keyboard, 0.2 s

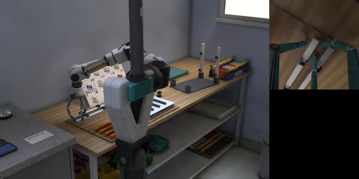R -341 906 1901, 0 100 0, -75 -1 66, 45, tips 0 -29 200, 25 14 199, -25 14 199. Base. Camera 945, 0 36 93, 100 0 0

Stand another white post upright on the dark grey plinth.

> f4
